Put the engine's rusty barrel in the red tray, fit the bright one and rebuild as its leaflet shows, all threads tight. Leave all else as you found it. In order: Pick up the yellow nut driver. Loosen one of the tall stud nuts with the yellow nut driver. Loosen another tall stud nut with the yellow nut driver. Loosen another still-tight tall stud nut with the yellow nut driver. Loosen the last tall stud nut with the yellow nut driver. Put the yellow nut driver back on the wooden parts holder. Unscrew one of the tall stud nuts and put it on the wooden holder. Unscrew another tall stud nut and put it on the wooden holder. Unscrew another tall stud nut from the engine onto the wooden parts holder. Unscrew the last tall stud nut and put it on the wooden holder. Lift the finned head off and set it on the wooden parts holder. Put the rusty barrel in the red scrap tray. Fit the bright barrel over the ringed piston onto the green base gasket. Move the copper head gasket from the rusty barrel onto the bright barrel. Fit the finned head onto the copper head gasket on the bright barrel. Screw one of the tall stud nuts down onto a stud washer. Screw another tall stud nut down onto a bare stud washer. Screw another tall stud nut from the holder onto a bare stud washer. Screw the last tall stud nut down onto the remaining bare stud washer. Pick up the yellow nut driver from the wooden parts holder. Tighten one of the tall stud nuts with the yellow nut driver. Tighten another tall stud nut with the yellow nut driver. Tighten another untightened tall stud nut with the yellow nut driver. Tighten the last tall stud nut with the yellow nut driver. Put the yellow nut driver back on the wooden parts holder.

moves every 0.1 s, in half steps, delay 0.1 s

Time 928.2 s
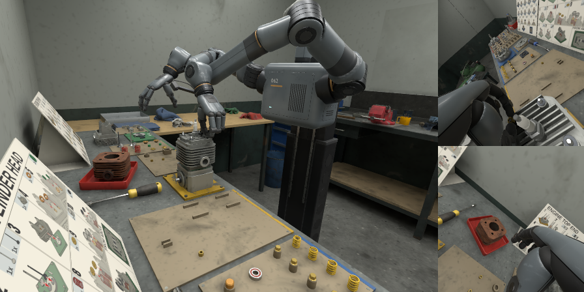C517 R436535496502600501417502444096t517479618i530613620m506614621r481614617e491481594 L490549437500600500443500582000t517466608i525442609m506456574r487460566e553466429

L500500502498502500500t500501499i500501499
Lt501498497i500504497m500500499r500499499
L500500500500502500500t501495496i499508496m500500497r500500497
Lt501496498i500505497
L500498502500512500500i499506497m500500497r500500497
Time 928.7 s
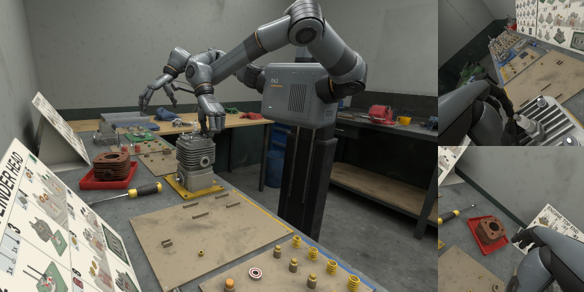C517 R436535496502600501417502444096t517479618i530613620m506614621r481614617e491481594 L490549437500600500444500583000t517465606i525443608m506456572r487460564e553466429

L500498500500550500500i500504498m500500497r500500497
L500500498500590500500t500498500m500500497r500500497
L502498496500610500500t501497499i500505497m500500497r500500497e559466457
L502498496500612502500t501496499i500506497m500500497r500500497
L500500496500612502500t501495498i500507497m500500497
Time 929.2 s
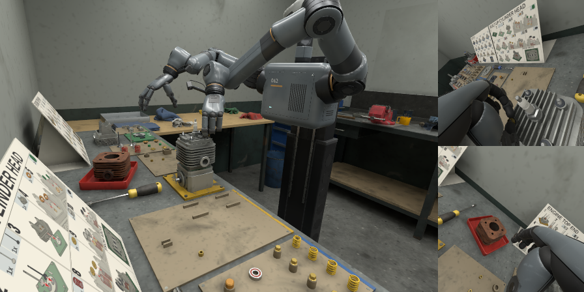C517 R436535496502600501417502444096t517479618i530613620m506614621r481614617e491481594 L490549436500600500519500598000t518465607i525443608m506456567r487460559e565460419

L500502496500612500500t501494497i500507496m500500497r500499498e581496437
L500502496500612500500t501493497i500507496
L500502496500606502500m500499498r500499499e578514445
L502502496500566502500t501491497i500509496r500499499
Lr500499499
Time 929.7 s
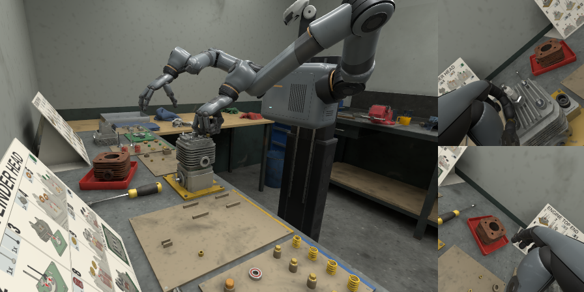C517 R436535496502600501417502444096t517479618i530613620m506614621r481614617e491481594 L489549436499600499590501544000t518465606i525444609m506455564r487459557e583461406

L502502496502502500500
hold
L502504496
Lt500494497i499507495r500499500
L502504496500494498500t500498499i500503499r500499500
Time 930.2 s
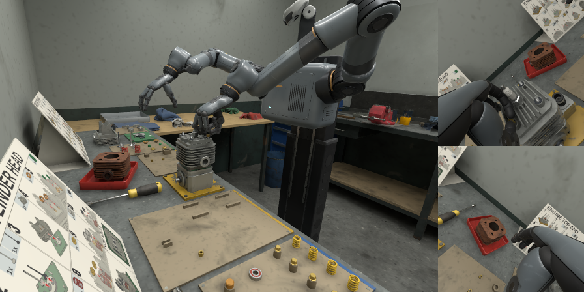C517 R436535496502600501417502444096t517479618i530613620m506614621r481614617e491481594 L489549436499600500590501543000t518464607i525444609m506455564r486458556e584461405

L502504496500484498500t500501500i500499500r500501500
L502504498500446500500t500502500r500501500
L504504498502408500500t500503500i500498500e436488546
L502502500500390500500t500503500i500497500
L500500504498386498500t500504500i500496500e417498565
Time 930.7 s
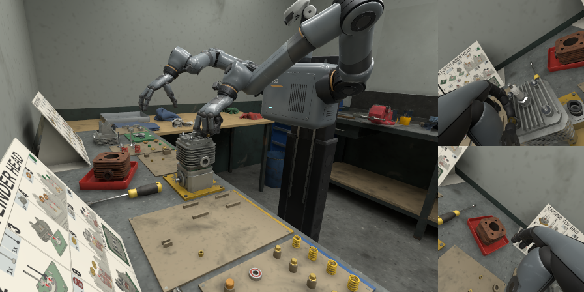C517 R436535496501600501417502444096t517479618i530613620m506614621r481614617e491481594 L490549436499600501552500586003t517467607i525442609m506455564r487458557e572460413

L500500506500384498500t500504500
L502500504500384498500t500502501i500497500m500501503r500501503e427518560
L502500504500386498500t500500501m500501507r500501505
L500498504498394498500m500501507r500500506e444526553
L500500504498434498500m500500506r500501506
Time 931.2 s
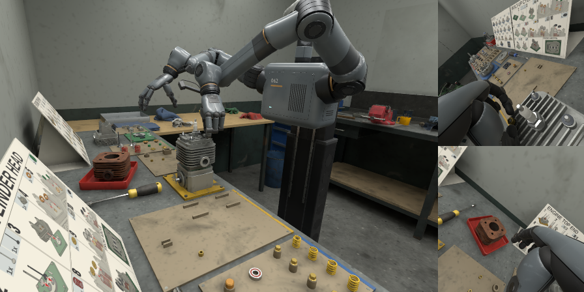C517 R436535496501600501417502444096t517479618i530613620m506614621r481614617e491481594 L490549437499600500452500588007t518470608i525437609m506457570r487459561e554465428

L500498504500476498500m500500505r500501505
hold
hold
Lr500500501
hold
